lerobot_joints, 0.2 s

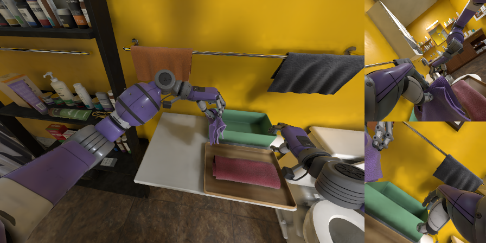R joints 72 82 -75 130 -14 -48 97, 511 -288 156, 55 1 -84, 84 1 55, 44, tips 15 17 124, 24 76 125, 6 77 125, -10 40 66. L joints 81 22 -44 85 102 -62 -51, 537 -62 230, 2 -54 -84, -3 84 -54, 5, tips 20 -34 125, 24 -54 126, 6 -53 125, -10 -43 56. Torso joints 411. Base. Head 9 45. Camera 176 11 534, 70 11 -70, 16 -99 0
{"right_j1.pos": 72.1, "right_j2.pos": 81.5, "right_j3.pos": -74.6, "right_j4.pos": 129.6, "right_j5.pos": -14.4, "right_j6.pos": -47.9, "right_j7.pos": 97.2, "right_grip.pos": 46, "right_thumb_x.pos": 14.7, "right_thumb_y.pos": 17.4, "right_thumb_z.pos": 124.2, "right_index_x.pos": 23.7, "right_index_y.pos": 76.2, "right_index_z.pos": 125.1, "right_middle_x.pos": 6.1, "right_middle_y.pos": 76.6, "right_middle_z.pos": 125.4, "right_ring_x.pos": -9.8, "right_ring_y.pos": 40.1, "right_ring_z.pos": 66.1, "left_j1.pos": 80.8, "left_j2.pos": 22.5, "left_j3.pos": -44.0, "left_j4.pos": 84.5, "left_j5.pos": 102.1, "left_j6.pos": -62.2, "left_j7.pos": -51.1, "left_grip.pos": 5, "left_thumb_x.pos": 20.4, "left_thumb_y.pos": -33.8, "left_thumb_z.pos": 125.3, "left_index_x.pos": 24.4, "left_index_y.pos": -54.3, "left_index_z.pos": 126.1, "left_middle_x.pos": 6.0, "left_middle_y.pos": -52.9, "left_middle_z.pos": 124.8, "left_ring_x.pos": -10.0, "left_ring_y.pos": -42.9, "left_ring_z.pos": 55.9, "t1.pos": 410.6, "forward.pos": 0.0, "left.pos": 0.0, "turn_left.pos": 0.0, "pan.pos": 9.2, "tilt.pos": 44.6}

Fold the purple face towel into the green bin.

{"right_j1.pos": 72.2, "right_j2.pos": 81.4, "right_j3.pos": -74.7, "right_j4.pos": 130.1, "right_j5.pos": -14.3, "right_j6.pos": -48.4, "right_j7.pos": 96.9, "right_grip.pos": 46, "right_thumb_x.pos": 14.9, "right_thumb_y.pos": 17.2, "right_thumb_z.pos": 124.2, "right_index_x.pos": 23.7, "right_index_y.pos": 76.2, "right_index_z.pos": 125.1, "right_middle_x.pos": 6.1, "right_middle_y.pos": 76.7, "right_middle_z.pos": 125.3, "right_ring_x.pos": -9.8, "right_ring_y.pos": 40.0, "right_ring_z.pos": 66.2, "left_j1.pos": 80.4, "left_j2.pos": 22.7, "left_j3.pos": -43.6, "left_j4.pos": 84.8, "left_j5.pos": 102.5, "left_j6.pos": -62.1, "left_j7.pos": -51.4, "left_grip.pos": 0, "left_thumb_x.pos": 17.1, "left_thumb_y.pos": -55.8, "left_thumb_z.pos": 117.1, "left_index_x.pos": 21.3, "left_index_y.pos": -42.3, "left_index_z.pos": 121.3, "left_middle_x.pos": 5.9, "left_middle_y.pos": -44.5, "left_middle_z.pos": 120.3, "left_ring_x.pos": -10.0, "left_ring_y.pos": -43.0, "left_ring_z.pos": 56.5, "t1.pos": 410.6, "forward.pos": 5.4, "left.pos": -7.9, "turn_left.pos": 0.0, "pan.pos": 9.3, "tilt.pos": 44.6}
